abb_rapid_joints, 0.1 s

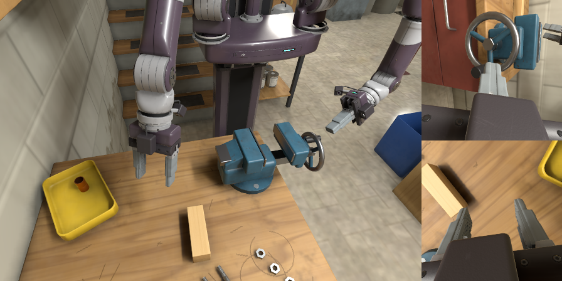R joints 26 40 16 82 -4 23 8, 544 -426 143, 29 -17 -94, -50 -87 0, 62. L joints 17 50 26 102 -87 -66 71, 450 94 97, 33 -85 -40, -20 -48 85, 0. Torso joints 807. Camera 889 -377 581, -69 16 -71, 22 98 0
T_ROB_R: MoveAbsJ [25.6,40.4,15.7,81.7,-3.7,22.6,7.6], vmax, fine, tool0;
T_ROB_R: g_MoveTo 61.8;
T_ROB_L: MoveAbsJ [17.1,50.1,26.1,101.9,-86.5,-66.3,70.9], vmax, fine, tool0;
T_ROB_L: g_MoveTo 0.0;
Set_torso [807.0];

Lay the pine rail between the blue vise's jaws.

T_ROB_R: MoveAbsJ [23.2,42.1,15.7,80.4,3.7,21.9,-5.7], vmax, fine, tool0;
T_ROB_R: g_MoveTo 64.8;
